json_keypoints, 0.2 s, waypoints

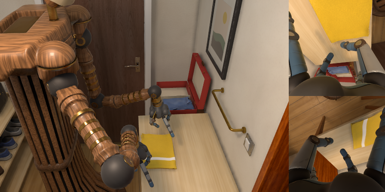R 399 -223 208, 18 6 -98, 91 37 19, 40, tips 0 -30 179, 146 0 158, 0 30 179, -146 0 157. L 557 124 209, 19 6 -98, -90 -38 -20, 40, tips 0 30 179, 146 0 157, 0 -30 179, -147 0 157. Base. Camera 381 -1128 1341, 4 81 -58, 100 -5 -1
{"right": {"points": [377.1, -229.8, 325.4, 371.8, -234.0, 201.9, 426.2, -211.5, 213.4], "thumb": [0.0, -29.7, 179.1], "index": [145.8, 0.0, 157.5], "middle": [0.2, 29.9, 178.7], "ring": [-146.1, 0.0, 157.3]}, "left": {"points": [534.7, 116.1, 326.3, 530.0, 112.0, 202.7, 584.3, 135.2, 214.6], "thumb": [0.0, 29.8, 178.9], "index": [146.3, 0.0, 157.3], "middle": [0.2, -30.1, 178.9], "ring": [-146.5, 0.0, 156.9]}, "base": [0.0, 0.0, 0.000]}

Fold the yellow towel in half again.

{"right": {"points": [383.9, -232.5, 327.4, 373.7, -239.4, 204.3, 425.2, -209.9, 213.0], "thumb": [0.0, -29.8, 179.1], "index": [145.9, 0.0, 157.5], "middle": [0.2, 30.0, 178.7], "ring": [-146.0, 0.0, 157.1]}, "left": {"points": [559.5, 97.6, 328.4, 549.7, 90.8, 205.3, 601.7, 120.3, 214.3], "thumb": [0.0, 30.2, 178.9], "index": [146.6, 0.0, 157.5], "middle": [0.2, -30.2, 178.9], "ring": [-146.6, 0.0, 156.8]}, "base": [0.0, -0.1, 0.000]}
